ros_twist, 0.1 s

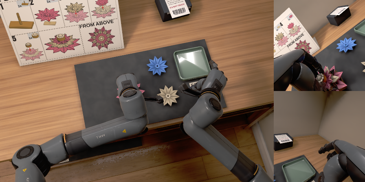R 539 -297 177, 43 12 -89, 61 -77 19, 71, tips 17 -13 122, 29 105 124, 6 44 75, -13 40 67. L 552 -50 83, 3 -1 -100, -99 -13 -3, 19, tips 16 -29 123, 25 -64 125, 6 -63 124, -13 -41 60. Camera 128 -9 1280, 33 -5 -94, -12 -99 1

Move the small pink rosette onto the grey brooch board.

right_twist: {linear: {x: 0.000, y: 0.000, z: 0.000}, angular: {x: 0.00, y: 0.00, z: 0.00}}
right_gripper: {position: 0.071}
right_thumb: {thumb_x: 0.000, thumb_y: 0.000, thumb_z: 0.000}
right_index: {index_x: 0.000, index_y: 0.000, index_z: 0.000}
right_middle: {middle_x: 0.000, middle_y: 0.000, middle_z: 0.000}
right_ring: {ring_x: 0.000, ring_y: 0.000, ring_z: 0.000}
left_twist: {linear: {x: -0.005, y: -0.001, z: 0.000}, angular: {x: 0.02, y: 0.00, z: 1.45}}
left_gripper: {position: 0.004}
left_thumb: {thumb_x: 0.000, thumb_y: 0.000, thumb_z: 0.000}
left_index: {index_x: 0.000, index_y: 0.000, index_z: 0.000}
left_middle: {middle_x: 0.000, middle_y: 0.000, middle_z: 0.000}
left_ring: {ring_x: 0.000, ring_y: 0.000, ring_z: 0.000}
